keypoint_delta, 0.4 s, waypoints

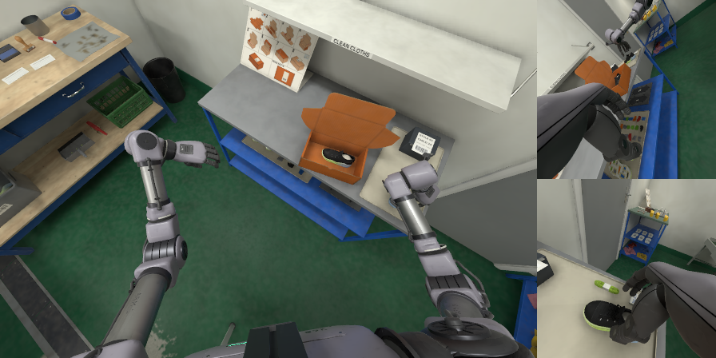R 583 687 226, 14 94 31, 84 5 -54, 64, tips 15 7 124, 24 86 126, 5 86 125, -14 87 122, -37 91 108. L -233 621 299, 17 97 15, -98 17 -4, 52, tips 15 -13 125, 24 -80 126, 5 -80 126, -14 -80 122, -35 -80 109. Base. Head -8 69. Camera 788, 0 93 36, 100 0 0

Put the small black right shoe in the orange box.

R500515500500500500500500500t500500500i500499500m500500500r500501500l501497501 L500500500t500500500i500500500m500500500r500501500l500500500
